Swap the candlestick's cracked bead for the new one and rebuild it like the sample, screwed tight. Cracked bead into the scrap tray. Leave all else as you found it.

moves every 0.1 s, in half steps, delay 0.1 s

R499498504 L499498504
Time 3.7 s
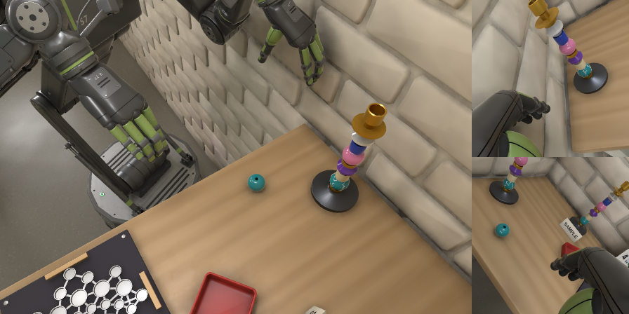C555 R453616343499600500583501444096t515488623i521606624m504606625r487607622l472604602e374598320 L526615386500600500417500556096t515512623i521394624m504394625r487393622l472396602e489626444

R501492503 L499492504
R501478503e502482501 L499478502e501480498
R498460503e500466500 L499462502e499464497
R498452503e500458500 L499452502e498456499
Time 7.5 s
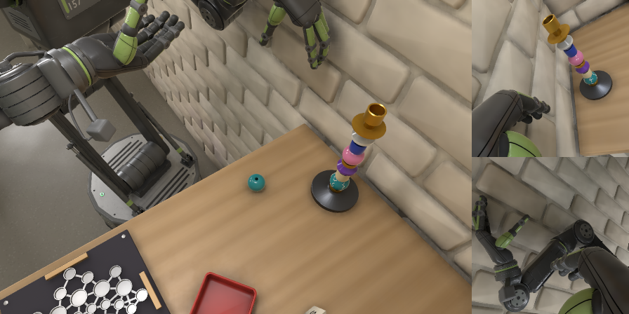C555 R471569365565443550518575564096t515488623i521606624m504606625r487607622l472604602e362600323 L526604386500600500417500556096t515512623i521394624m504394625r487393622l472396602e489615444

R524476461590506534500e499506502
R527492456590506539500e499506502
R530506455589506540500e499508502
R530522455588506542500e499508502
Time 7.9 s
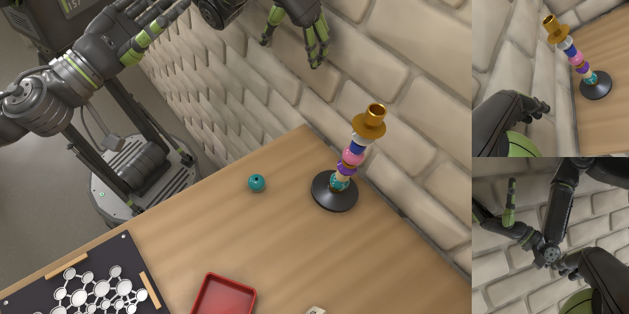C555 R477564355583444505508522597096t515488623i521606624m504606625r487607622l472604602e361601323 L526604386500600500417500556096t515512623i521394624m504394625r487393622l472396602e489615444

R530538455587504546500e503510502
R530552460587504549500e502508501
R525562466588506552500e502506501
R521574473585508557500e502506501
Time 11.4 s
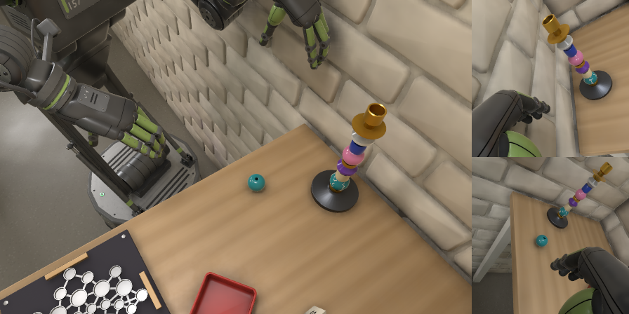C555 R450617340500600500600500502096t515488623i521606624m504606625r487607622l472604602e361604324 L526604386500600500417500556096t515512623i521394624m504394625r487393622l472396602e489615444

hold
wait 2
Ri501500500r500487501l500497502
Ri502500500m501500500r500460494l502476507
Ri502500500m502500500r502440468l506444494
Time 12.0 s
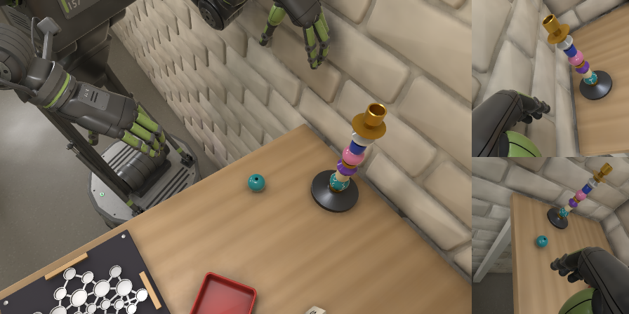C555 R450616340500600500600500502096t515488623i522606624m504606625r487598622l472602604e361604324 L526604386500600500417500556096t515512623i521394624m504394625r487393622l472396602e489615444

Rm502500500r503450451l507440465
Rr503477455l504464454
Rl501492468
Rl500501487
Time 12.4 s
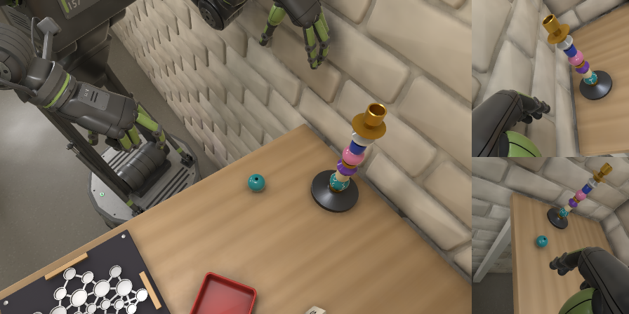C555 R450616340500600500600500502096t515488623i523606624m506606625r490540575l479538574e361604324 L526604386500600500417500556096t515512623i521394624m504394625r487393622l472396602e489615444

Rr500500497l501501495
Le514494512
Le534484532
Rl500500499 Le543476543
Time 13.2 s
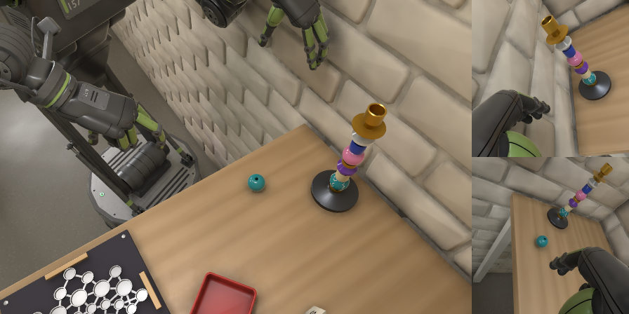C555 R450616340500600500600500502096t515488623i523606624m506606625r490540566l479539560e362604324 L525604386500600500417500556096t515512623i521394624m504394625r487393622l472396602e491615446

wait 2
L501502503
L499512502500502500500
L496524502500504500500
L493536500498506499500
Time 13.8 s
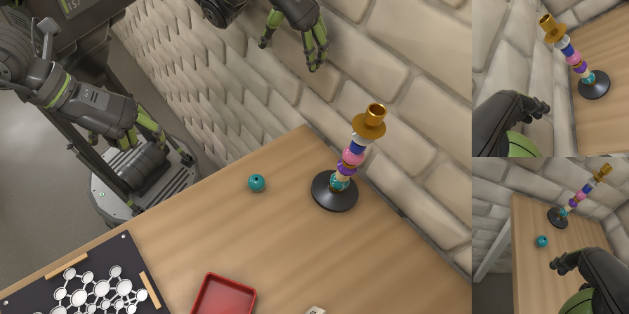C555 R450616340500600500600500502096t515488623i523606624m506606625r490540566l479539560e362604324 L525606386500600500418500557096t515512623i521394624m504394625r487393622l472396602e491616446

L491546499498508499500
L486558500498508499500
L481568499497510498500e471558519
L476576500497512498500e464564522
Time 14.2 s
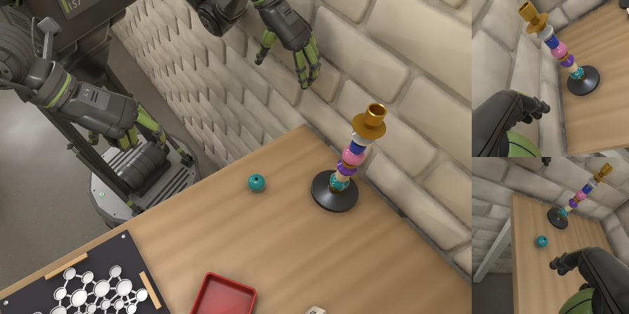C555 R450616340500600500600500502096t515488623i523606624m506606625r490540566l479539560e362604324 L523618385501600499421502561096t515512623i521394624m504394625r487393622l472396602e488624449

L469582503497512498500e459566528
L462586506497514498500e453568534
L454590510496514499500e446570541
L448590513494516498500e440568546
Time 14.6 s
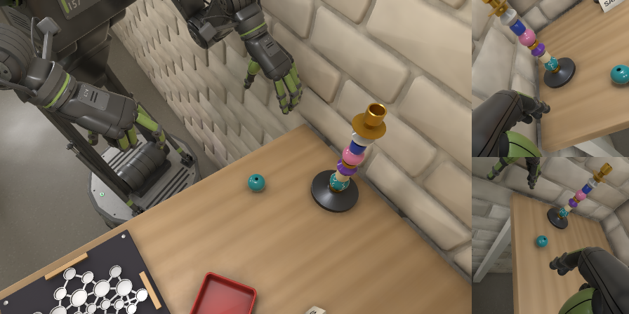C555 R450616340500600500600500502096t515488623i523606624m506606625r490540566l479539560e361604324 L516637385503600496428505569096t515512623i521394624m504394625r487393622l472396602e479639456

L440588518494516498500e432566551
L432584522493516500500e427560555
L426578525493514500500e422554559
L422570527491514499500e417546560
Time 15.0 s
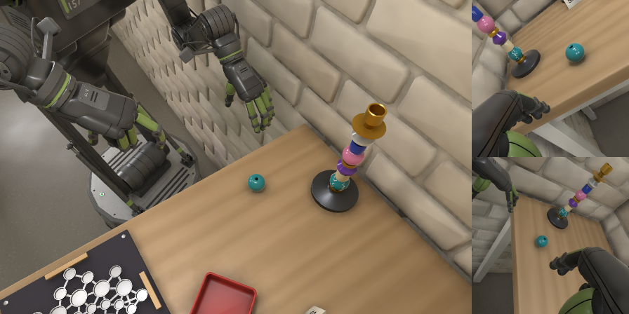C555 R450616340500600500600500502096t515488623i523606624m506606625r490540566l479539560e362604324 L504654388503600492435508576096t515512623i521394624m504394625r487393622l472396602e464653467

L418562529490514501500e414540563
L417552534489512502500e414530563
L419542535489512502500e414522563
L419532535489510502500e415512561
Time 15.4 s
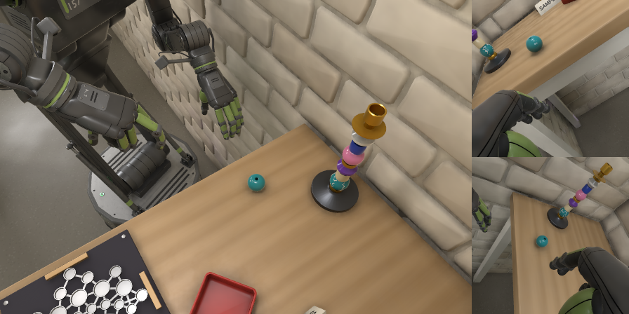C555 R450616340500600500600500502096t515488623i523606624m506606625r490540566l479539560e362605324 L484669394501599483444515582096t515512623i521394624m504394625r487393622l472396602e446662481

L423522535490508501500e419504559
L428514536490506501500e423498557
L434508533491506503500e429492551
L441502530491504503500e436488546
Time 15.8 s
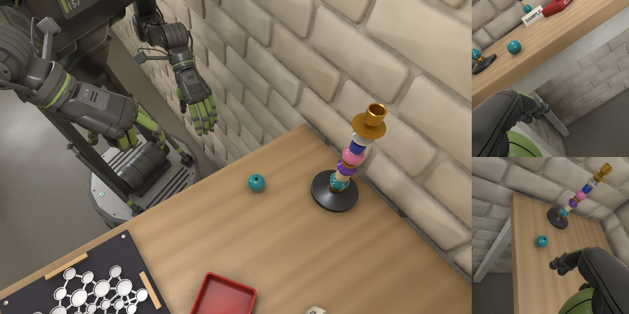C555 R450616340500600500600500502096t515488623i523606624m506606625r490540566l479539560e362605324 L468674401500597475449521583096t515512623i521394624m504394625r487393622l472396602e428663494

L449498529492504502500e443486541
L456496526493502500500e451486537
L464494522494502501500e458486530
L472494517494502501500e468486522
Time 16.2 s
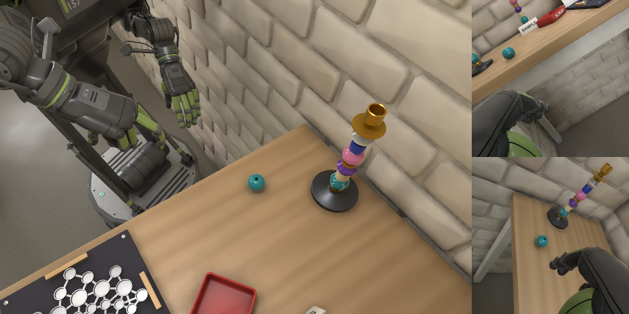C555 R450616340500600500600500502096t515488623i523606624m506606625r490540566l479539560e362605324 L458673406498595470451525583096t515512623i521394624m504394625r487393622l472396602e415660504

L481494514496500502500e477490516
L489496509e486494510
L495496504e493496503
Le497500501
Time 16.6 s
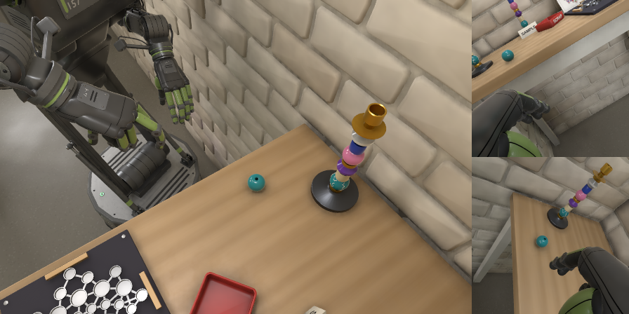C555 R450616341500600500600500502096t515488623i523606624m506606625r490540566l479539560e362605324 L453672409497595468451527583096t515512623i521394624m504394625r487393622l472396602e409658508

hold
L501500503
L501498503
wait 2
L501498503
hold
L501498503
L501498503
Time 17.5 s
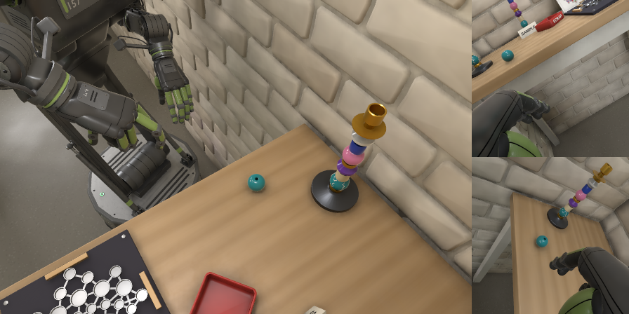C555 R450616340500600500600500502096t515488623i523606624m506606625r490540566l479539560e362604324 L453672409497595468451527583096t515512623i521394624m504394625r487393622l472396602e409658508

hold
R502496501t500505501i500492501m500494500
R508486498500502500500t500512501i500485501m500488500
R517472492500504500500t500513501i501486501m500488500
R533452483500506500500t500513500i501489500m500488500
R546434475500508500500t500512500i500489500m500488500
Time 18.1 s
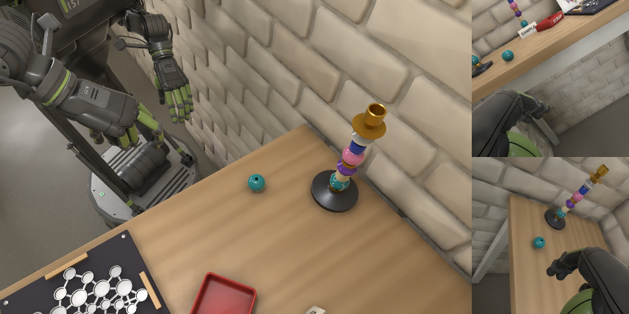C555 R451614340501600500600499501084t515496624i523593626m506598625r490540566l479539560e365604323 L453672409497595468451527583096t515512623i521394624m504394625r487393622l472396602e409658508

R551424471499510502500t500513500i500490500m500488500
R552422472499512502500t500506500i500496500m500489500
R552420472500512500500t500504500i500496500m500495500
R551420471498510499500t500503500m500496500
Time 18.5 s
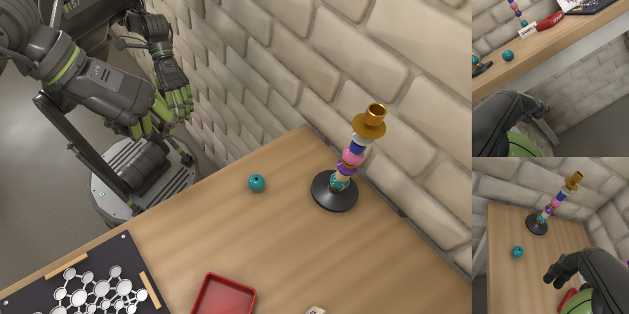C555 R461600334500600501600500494055t515512624i524581626m506583625r490540566l479539560e382598322 L453672409497595468451527583096t515512623i521394624m504394625r487393622l472396602e409658508

R548422472498510499500t500503500
R546428475497510501500t500503500i500498500m500497500r500501499
R536444483497508501500i500499500m501500500r500501500
R523462491m500501500
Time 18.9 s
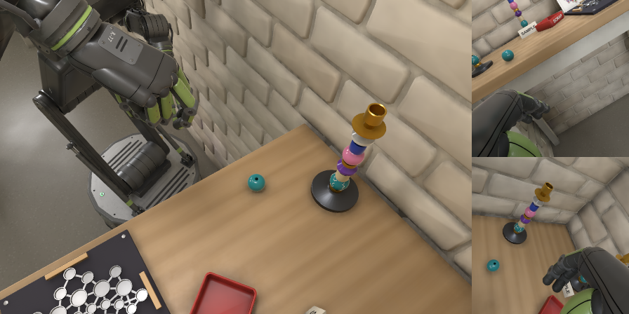C555 R473582326499600501599501485047t515515624i524578626m506577625r490540566l479539560e397586324 L453672409497595468451527583096t515512623i521394624m504394625r487393622l472396602e409658508

R511480495m500501500
hold
hold
R498500503500502500500
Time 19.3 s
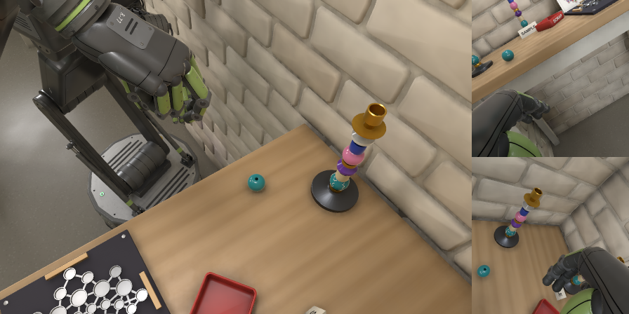C555 R476577324499600500599501484046t515516624i524577626m506577625r490541566l479539560e401582326 L453672409497595468451527583096t515512623i521394624m504394625r487393622l472396602e409658508

hold
R499498504 L501498503498500499500
hold
hold
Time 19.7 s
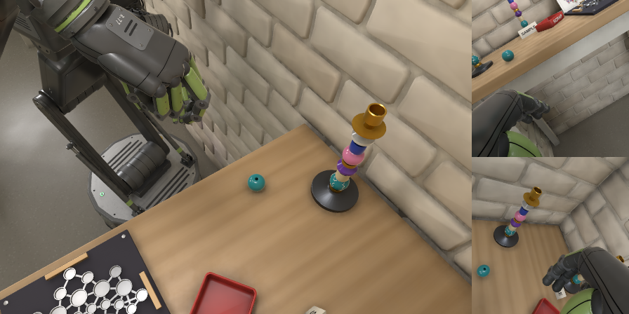C555 R476577324499600500598501483046t515516624i524577626m506577625r490541566l479539560e400582326 L453672409497595468451527583096t515512623i521394624m504394625r487393622l472396602e409658508

B500500501
B503497508
B508491521
B514484536
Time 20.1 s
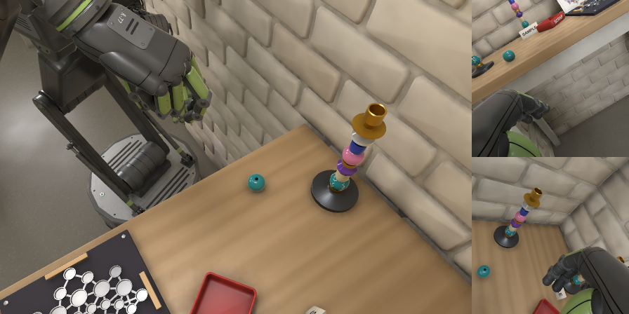C555 R477577325499600500599501484046t515516624i524577626m506577625r490541566l479539560e402582325 L453672409498594467450528582096t515512623i521394624m504394625r487393622l472396602e409658508

B519479550
B523475560
B526473567
B528472571
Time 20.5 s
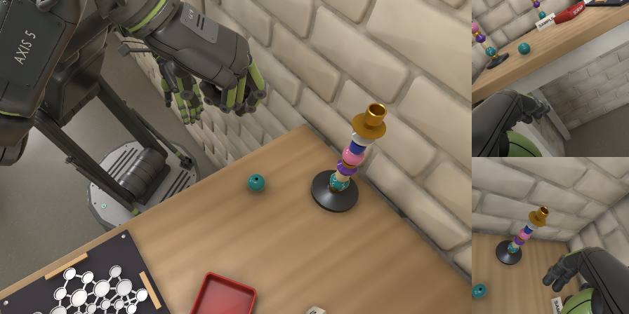C555 R493577326500600500600500495046t515516624i524577626m506577625r490541566l479539560e421582316 L459672407502594467441528576096t515512623i521394624m504394625r487393622l472396602e403658498

B527472571
B526473567
B523476560
B519480550
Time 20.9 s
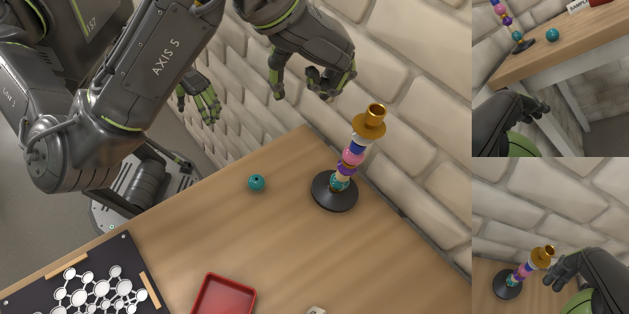C555 R524578334499600500598501519046t515516624i524577626m506577625r490541566l479539560e453582309 L473672404509594469425527560096t515512623i521394624m504394625r487393622l472396602e396658482

B514485537
B508490522
hold
hold
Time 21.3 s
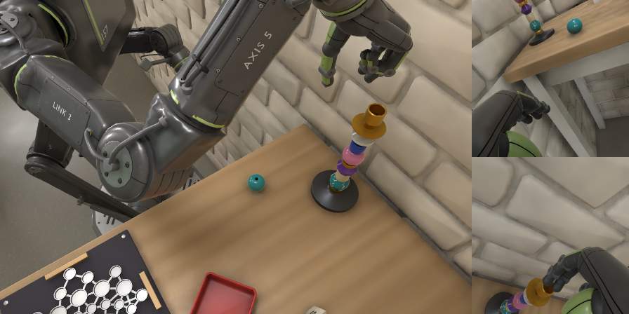C555 R539578340499600500595501530046t515516624i524577626m506577625r490541566l479539560e471582307 L479672405513595470418527551096t515512623i521394624m504394625r487393622l472396602e394658473

hold
hold
hold
hold
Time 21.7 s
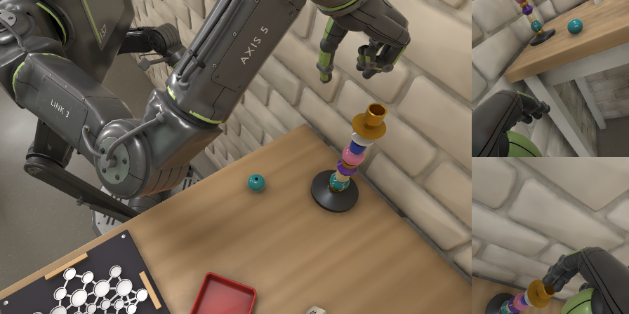C555 R538577341500600500595500530046t515516624i524577626m506577625r490541566l479539560e470582307 L478672405513594470418528550096t515512623i521394624m504394625r487393622l472396602e394658473

hold
hold
hold
hold
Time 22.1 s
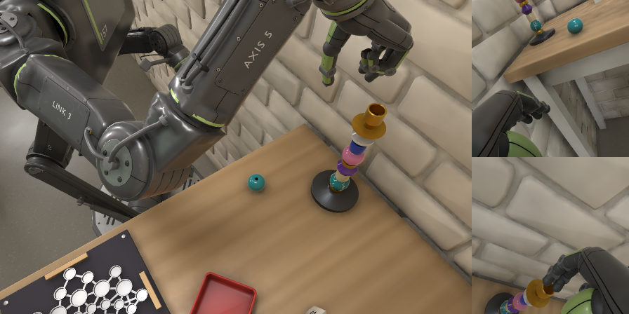C555 R538578340499600500595501530046t515516624i524577626m506577625r490541566l479539560e470582307 L479672405513594470418527550096t515512623i521394624m504394625r487393622l472396602e394658473

R513504502
R532512500
R552522498
R564526497
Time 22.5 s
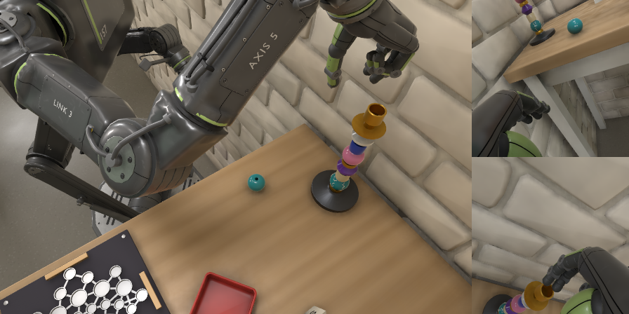C555 R542579340499600500595501530046t515516624i524577626m506577625r490541566l479539560e472582308 L479672405513594470418527550096t515512623i521394624m504394625r487393622l472396602e394658473

R555524496
R537516498499500497500
R516504501
hold
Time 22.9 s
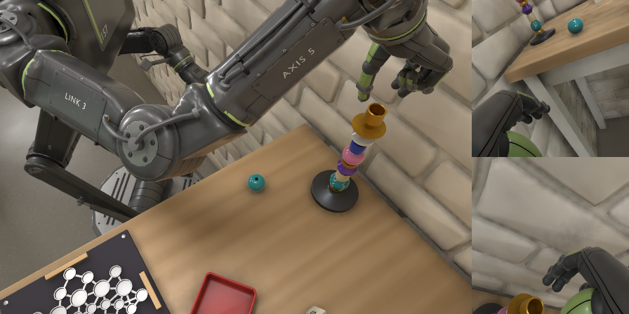C555 R553584339499600500595501530046t515516624i524577626m506577625r490541566l479539560e476582313 L479672405513594470418527550096t515512623i521394624m504394625r487393622l472396602e394658473

hold
R499498502
hold
R498500503
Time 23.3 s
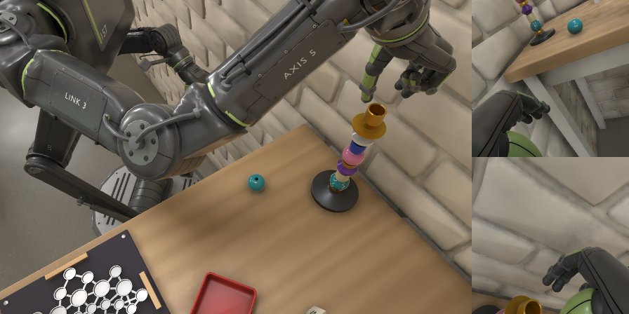C555 R554584339500600500595500530046t515516624i524577626m506577625r490541566l479539560e476582314 L479672405513594470418527550096t515512623i521394624m504394625r487393622l472396602e394658473

R498508503
R498520503t500504500i500496500m500495500
R497536501t500506499m500497499r500500499
R497544501t500504500m500497500r500499500
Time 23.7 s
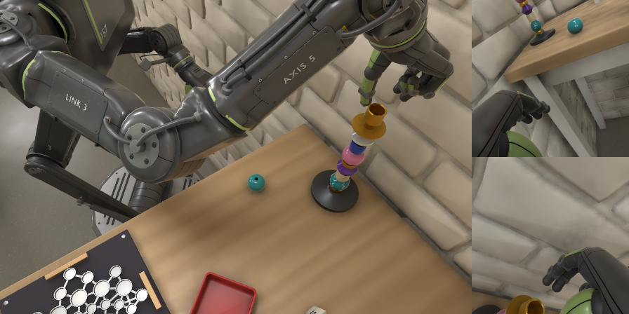C555 R555586339500600500595500530046t515517624i524577626m506577625r490541566l479539560e475584313 L479672405513594470418527550096t515512623i521394624m504394625r487393622l472396602e394658473

R497540501500498500500t500507499i500496499m500497499r500500499l500500499
R498526503t500502501i500495500m500496501r499500500l501500500
R498510503t500504500i500495500m500495500l500500501
Rt500506499i500496499m500497499r500500499l500500499
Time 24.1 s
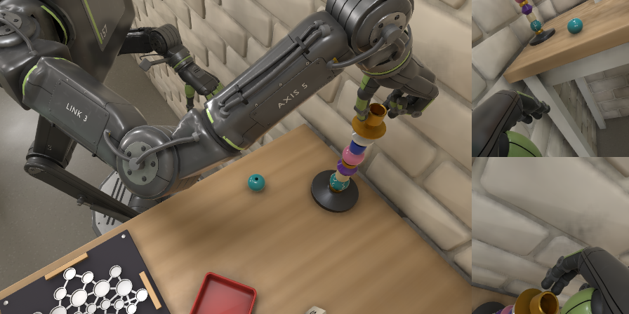C555 R555596339500600500595500531032t515524624i524570625m506572625r490540565l479539559e474590311 L479672405513594470418527551096t515512623i521394624m504394625r487393622l472396602e394658473

Rt501516496i499492498m500492497r500500497l500500497
Rt502522493i499490497m500490496
R499498502i499491498m500492498r500500497l501501497
Rt501520494i499491498r500500497
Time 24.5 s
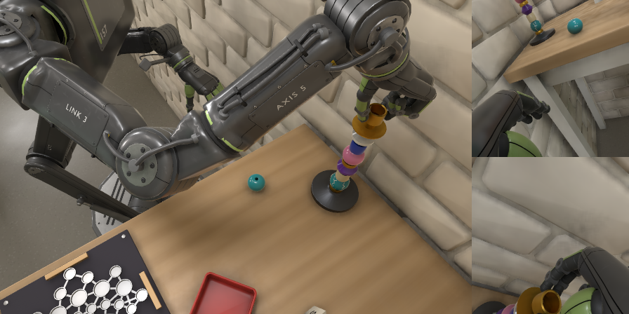C555 R554596339500600500595500531023t516528624i523565624m506566624r490540563l479539557e473590311 L479672405513594470418527551096t515512623i521394624m504394625r487393622l472396602e394658473

R499502504l501501498
R499508504m499493498r500500497l500500498
R499510502500490500500l500500498
R501508503499478502500
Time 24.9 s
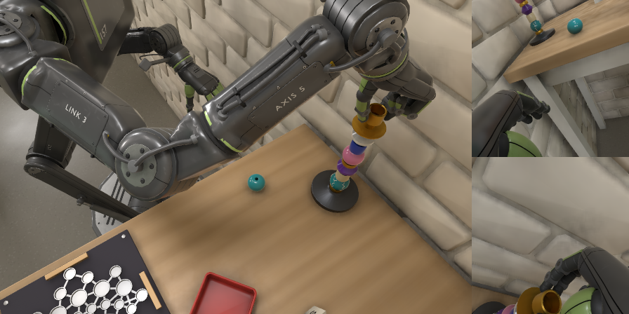C555 R554596339501600500595499531022t515528624i524565625m506565624r490540560l479540554e473591311 L479672405513594470418527551096t515512623i521394624m504394625r487393622l472396602e394658473

R501508503499462502500r500501498l500501498
R501510503499450502500
R501508503501442503500
R501508503501440503500r500501499l500501499
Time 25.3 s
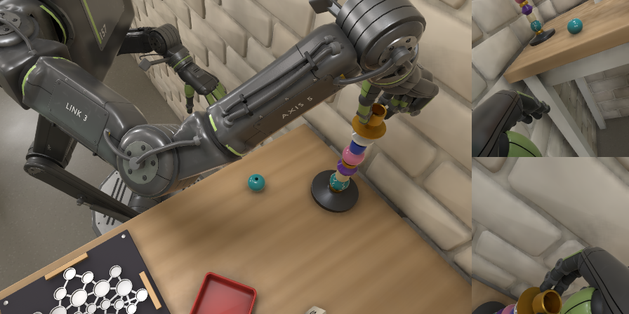C555 R554596339501600500584499554022t516528624i524565625m505565624r490541558l478541552e474590312 L479672405513594470418528550096t515512623i521394624m504394625r487393622l472396602e394658473

R499504504502440501500
R499498504500442500500t500515496i499493498m500495499
R499496504499462502500t500505499i500498500m500498500
R499496504t500499500i500501500m500501500r500499501l500499501
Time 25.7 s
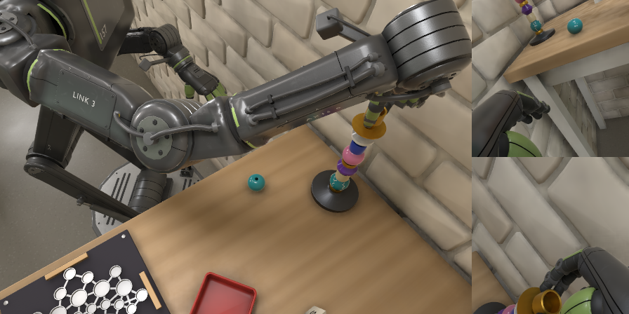C555 R554596338500600500554499584022t516528624i524565625m505565624r490542557l478542551e479583319 L479672405513594470418527550096t515512623i521394624m504394625r487393622l472396602e394658473

Rt500497500i500503500m500503500
Rt499496500i500505500m500505500
Ri500504500
R498496503m500502500
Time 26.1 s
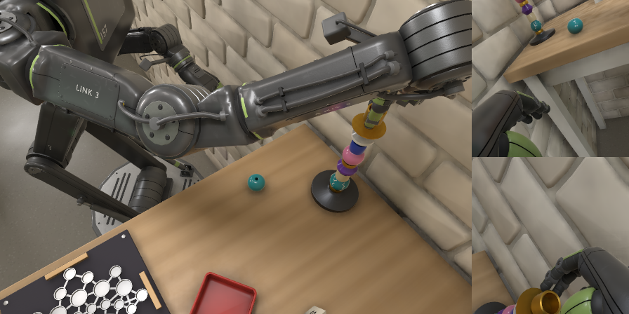C555 R555596339500600500549500587029t516524624i524568625m505568624r490541558l478541552e480581321 L479672405513594470418527550096t515512623i521394624m504394625r487393622l472396602e394658473

Rt499498500i500502500m500501500r500500502l501499502
Rm501502500r500501505l501498503
R496496502i500502500m501502501l501499506
Rr500500503
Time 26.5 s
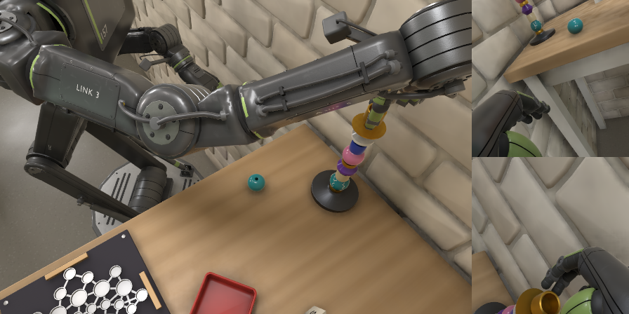C555 R555596339500600500549500587035t515522624i524572625m506571624r490541561l479539555e480581321 L479672405513594470418527550096t515512623i521394624m504394625r487393622l472396602e394658473

Rr500500502
Rr500500502l500500502
hold
Rm500501500r500500502
R498498503500520500500r500499501
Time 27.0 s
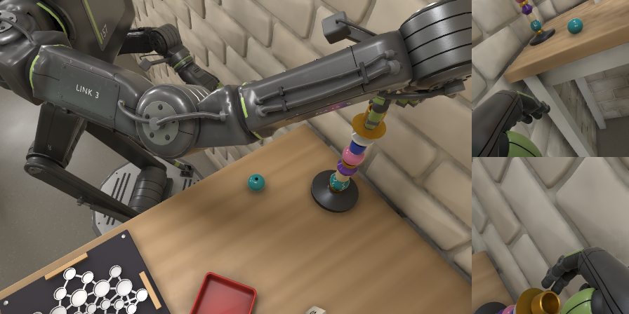C555 R554596339500600500549500587036t515521624i524573625m506572625r490541564l479539559e480581321 L479672405513594470418527550096t515512623i521394624m504394625r487393622l472396602e394658473

R498498503498552499500r500499501
R497498501498576499500
R497496501499590497500e468528454
R498496503499598497500
